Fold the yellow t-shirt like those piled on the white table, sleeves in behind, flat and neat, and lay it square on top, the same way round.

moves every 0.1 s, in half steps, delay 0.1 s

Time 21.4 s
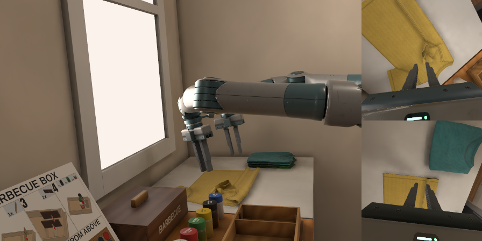C507 R557594661515599495593484466026e632519658 L518594596518598494561484422026e522515517

hold
hold
hold
hold
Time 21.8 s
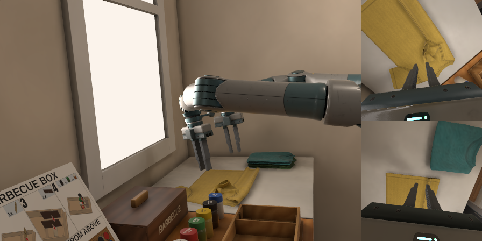C507 R556593661514599494593485466026e633519659 L518593596516599494561486422026e522514516

hold
hold
hold
hold
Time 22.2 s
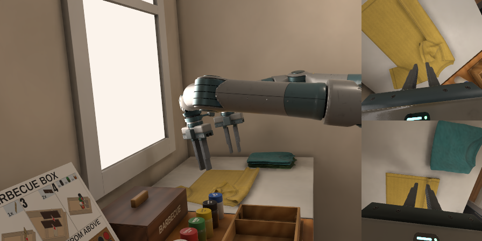C507 R556593661513599494593485466026e633519659 L518593596516599495561486422026e522514516

B501498501
B508490506
B518478513
R502502504500500500500 B527467519
B531462521
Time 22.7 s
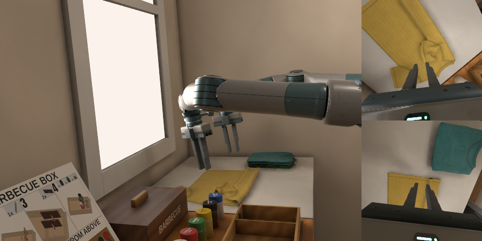C507 R553593665513599495594486468026e628519667 L516593599516599496563486424026e522515522

B529464520
B522474515
B510487508
hold
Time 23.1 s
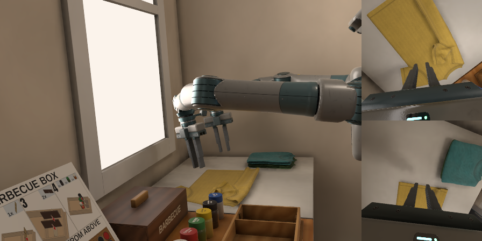C507 R545594678514599495595485473026e621519680 L511594610516599495567485427026e522514529

hold
hold
hold
hold
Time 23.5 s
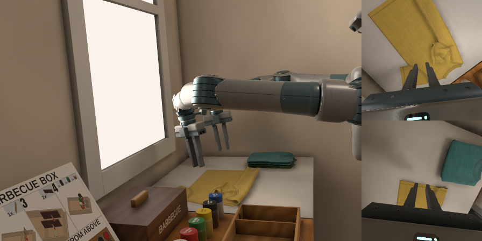C507 R545593676514599496595485473026e621519679 L511593608516599496567486427026e522515529

hold
hold
hold
hold
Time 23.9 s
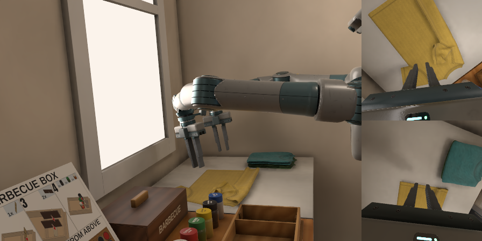C507 R545593676514599495595485473026e621519679 L511593608516599496567486427026e522514529

hold
hold
R502498499
hold
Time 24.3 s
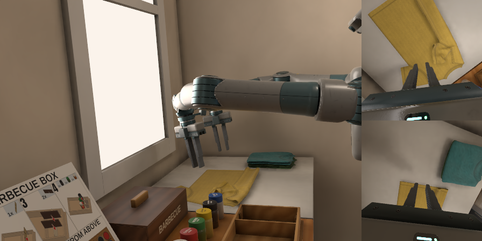C507 R545594676514599495595485473026e621519679 L511593608516599496567486427026e522515529

R501498497500500500506 L499500498500500500506
R499502496501500502500 L495502498501500502500
R492508496 L486508497
R485516495501502504500 L475516496502502506500
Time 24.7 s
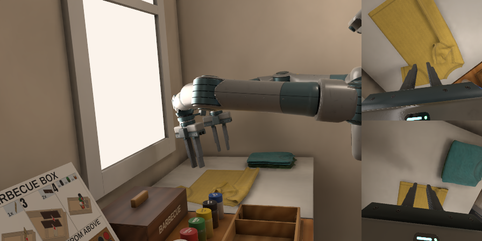C507 R544594676513599496595486473032e621519679 L510594608516599496567486427032e522515529

R478524493502504506500 L462524495502502506500
R471530491503504508500 L451530495503504508500
R467534491503504509500 L445534495503504509500
R464536490503504509500 L445538495502504512500
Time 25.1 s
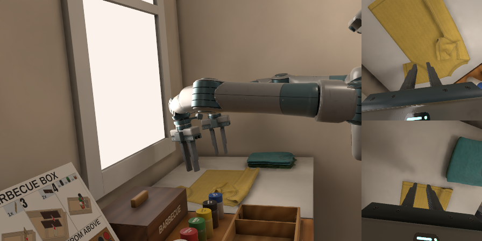C507 R540598675510599496595489471032e619522677 L503598608513599497566489426032e522518529

R464536490503506509500 L442538494502504512500
R464536490503506509500 L442538494502502512500
R464536490503504509500 L442538494503502509500
R464536490503504509500 L442538494504502511500
